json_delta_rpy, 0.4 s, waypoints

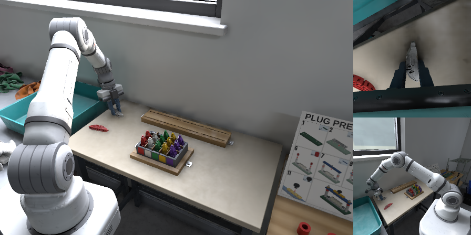R 644 173 17, -11 -22 -97, 88 -48 1, 22. Base. Camera -243 -420 688, 78 25 -57, 31 -95 0

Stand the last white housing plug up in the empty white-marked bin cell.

{"arm": {"position": {"x": -36.5, "y": -52.1, "z": 23.2}, "rotation": {"roll": 0.0, "pitch": -0.1, "yaw": 0.0}, "grip": 0.17}, "base": {"forward": 0.1, "left": 0.0, "turn_left": 0.0}}
